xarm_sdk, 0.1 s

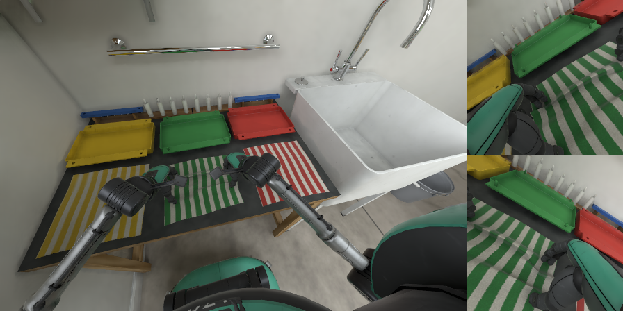R 434 -97 16, 3 17 -99, 100 -1 3, 58, tips 16 12 126, 23 84 126, 6 86 125, -10 40 59, -21 40 54. L 431 96 15, 2 -16 -99, -100 1 -2, 78, tips 15 1 124, 24 -95 125, 7 -90 125, -10 -40 63, -21 -39 57. Base. Head -14 42. Camera 155 -20 501, 59 -18 -79, -24 -97 4
right.set_servo_cartesian([433.7, -97.0, 16.3, 178.5, -9.7, 89.9])
right.set_gripper_position(514)
right.move_thumb(16.2, 12.2, 125.6)
right.move_index(23.3, 84.4, 126.4)
right.move_middle(6.4, 86.0, 125.3)
right.move_ring(-9.6, 40.0, 59.1)
right.move_little(-21.2, 40.0, 53.8)
left.set_servo_cartesian([430.6, 95.8, 15.3, -179.0, -9.1, -90.5])
left.set_gripper_position(693)
left.move_thumb(15.0, 0.7, 124.3)
left.move_index(23.9, -95.0, 125.2)
left.move_middle(6.5, -90.1, 124.8)
left.move_ring(-9.7, -40.0, 62.8)
left.move_little(-21.4, -39.3, 57.0)
base.move(0.0, 0.0, 0.0)
head.move(-14.0, 42.0)

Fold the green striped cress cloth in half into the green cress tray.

right.set_servo_cartesian([434.8, -97.3, 12.4, 178.1, -9.6, 89.9])
right.set_gripper_position(599)
right.move_thumb(15.2, 4.2, 124.6)
right.move_index(23.3, 90.4, 125.4)
right.move_middle(6.4, 91.0, 125.3)
right.move_ring(-9.6, 40.0, 62.1)
right.move_little(-21.2, 40.0, 55.8)
left.set_servo_cartesian([432.0, 95.9, 13.3, -179.1, -9.1, -90.5])
left.set_gripper_position(718)
left.move_thumb(15.0, 1.3, 124.2)
left.move_index(24.2, -94.4, 125.0)
left.move_middle(6.5, -96.1, 124.8)
left.move_ring(-9.7, -40.0, 64.8)
left.move_little(-21.1, -39.0, 59.8)
